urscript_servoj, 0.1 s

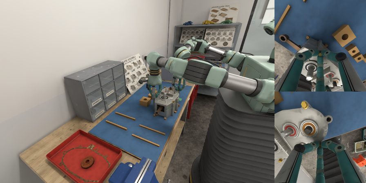R joints 110 25 -100 105 -104 101 20, 459 -76 133, 0 1 -100, -90 -44 0, 6, tips 0 -11 147, 9 6 146, -10 5 147. L joints 107 9 -107 60 -101 105 -12, 605 58 133, 0 0 -100, 90 -44 0, 6, tips 0 11 147, 10 -6 146, -10 -5 147. Torso joints 354. Base. Camera 461 789 567, 30 -83 -47, -95 -31 -6
servoj([1.9194, 0.4309, -1.7448, 1.8301, -1.8182, 1.7596, 0.3562]) # right
rq_move(244) # right
set_thumb([0.000, -0.011, 0.147]) # right
set_index([0.009, 0.006, 0.146]) # right
set_middle([-0.010, 0.005, 0.147]) # right
servoj([1.8689, 0.1534, -1.8687, 1.0406, -1.7709, 1.8299, -0.2038]) # left
rq_move(243) # left
set_thumb([0.000, 0.011, 0.147]) # left
set_index([0.010, -0.006, 0.146]) # left
set_middle([-0.010, -0.005, 0.147]) # left
set_torso([0.354])
set_base([0.000, 0.000, 0.0000])

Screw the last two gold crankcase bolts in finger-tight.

servoj([1.8887, 0.4353, -1.7026, 1.8305, -1.8642, 1.8069, 0.9818]) # right
rq_move(255) # right
set_thumb([0.000, -0.007, 0.145]) # right
set_index([0.004, 0.003, 0.144]) # right
set_middle([-0.005, 0.001, 0.143]) # right
servoj([1.8815, 0.1528, -1.8943, 1.0433, -1.7356, 1.8057, -0.8576]) # left
rq_move(255) # left
set_thumb([0.000, 0.007, 0.145]) # left
set_index([0.004, -0.002, 0.144]) # left
set_middle([-0.004, -0.002, 0.144]) # left
set_base([0.000, 0.000, 0.0002])
